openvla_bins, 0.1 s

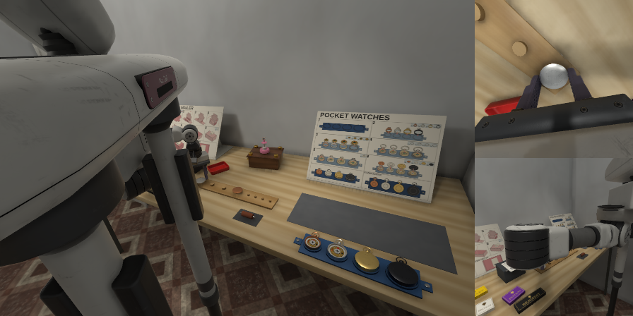R -173 95 1013, 11 89 45, -91 27 -31, 48. Base. Camera 548, -11 -89 -45

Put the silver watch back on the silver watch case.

128 123 124 128 128 128 103 128 128 128
